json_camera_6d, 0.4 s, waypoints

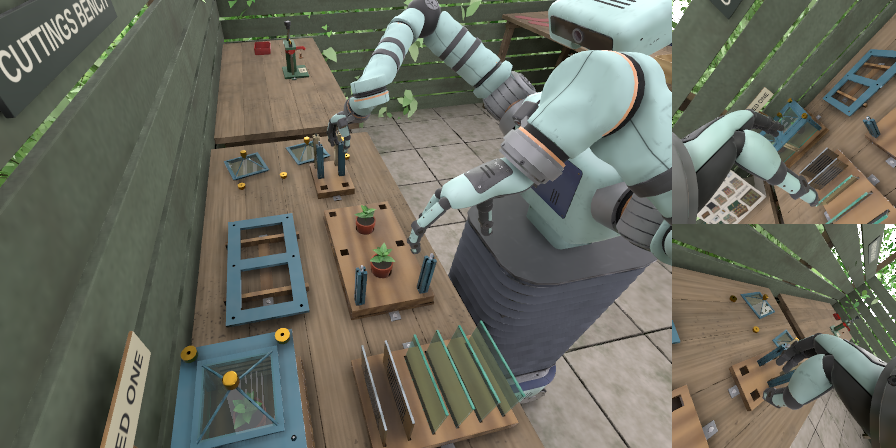R 11 -213 924, 1 73 69, -58 -56 60, 34, tips 13 16 104, 20 63 105, 5 62 105. L 147 14 434, 1 72 69, 98 -14 14, 81, tips 13 10 103, 18 -89 104, 3 -90 105. Base. Camera 690, -1 -72 -69
{"right": {"position": [0.011, -0.213, 0.924], "rotation": [-0.814, 0.407, -0.415, -0.581, -0.556, 0.595], "gripper": 0.034, "thumb": [0.013, 0.016, 0.104], "index": [0.020, 0.063, 0.105], "middle": [0.005, 0.062, 0.105]}, "left": {"position": [0.147, 0.014, 0.434], "rotation": [-0.202, -0.677, 0.707, 0.979, -0.144, 0.141], "gripper": 0.081, "thumb": [0.013, 0.010, 0.103], "index": [0.018, -0.089, 0.104], "middle": [0.003, -0.090, 0.105]}, "base": [0.000, 0.000, 0.000]}

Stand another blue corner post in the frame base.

{"right": {"position": [-0.047, -0.280, 1.008], "rotation": [-0.966, 0.186, -0.181, -0.260, -0.664, 0.701], "gripper": 0.034, "thumb": [0.013, 0.017, 0.104], "index": [0.020, 0.063, 0.105], "middle": [0.005, 0.062, 0.105]}, "left": {"position": [0.147, 0.014, 0.434], "rotation": [-0.202, -0.677, 0.708, 0.979, -0.145, 0.141], "gripper": 0.081, "thumb": [0.013, 0.010, 0.103], "index": [0.018, -0.089, 0.104], "middle": [0.003, -0.090, 0.105]}, "base": [0.000, 0.000, 0.000]}
